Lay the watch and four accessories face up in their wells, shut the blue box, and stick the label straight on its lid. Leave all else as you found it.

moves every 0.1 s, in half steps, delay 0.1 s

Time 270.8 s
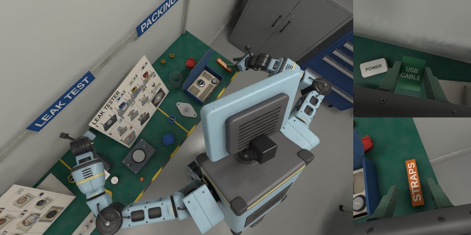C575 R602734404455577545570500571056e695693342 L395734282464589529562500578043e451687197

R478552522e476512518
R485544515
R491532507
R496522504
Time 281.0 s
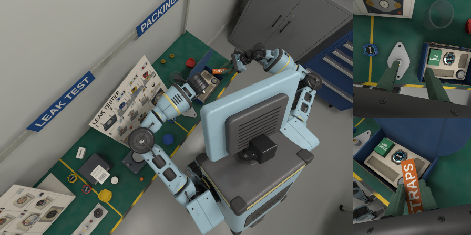C575 R584725383436576489483500599027e684694350 L530708336498598520569487571049e477663269

R472504455500464500500 L450446430496510480500
R466512449500464500500 L441458433496510482500
R462518447500462500500 L431470438497510484500
R458520446498462500500 L423488441499510484500
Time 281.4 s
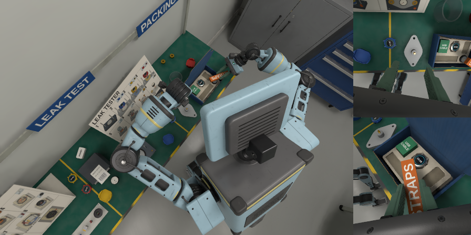C575 R578726373442576472457500590027e677695353 L518696321514598516572479566049e464664253

R458520446498464500500e450508520 L416496443499510486500
R460520446500464500500 L414500445499512488500
R464518451500466500500 L414500445501512488500e471524415
R473514464500474500500 L414500445503512490500
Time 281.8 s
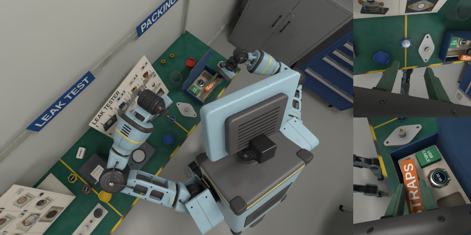C575 R569730361452576456433500574027e667698357 L500694308526596515574471560049e454671235

R484508477500484500500 L412500444505512492500
R493504487500492500500 L412498444504512494500
L414498445504512496500
R500500500 L412500446506512497500
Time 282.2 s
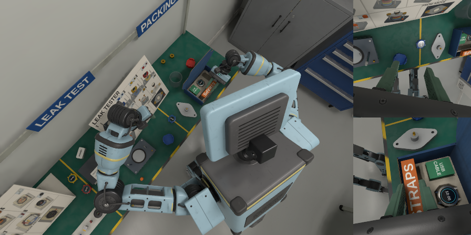C575 R565732355459576450423500564027e660699359 L481694296533593515577464552049e451676218

L412500446506512499500
L412500444508514501500
L412500444508516503500
L410500446508514505500
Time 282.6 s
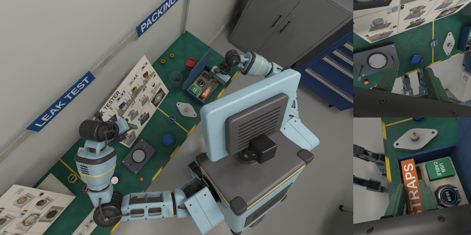C575 R565732355459576450423500564027e660699359 L461693284536592517581460542049e450680206

L410502448510514505500e505496470
L412512452509516507500
L413526459511516509500
L414542469511516511500
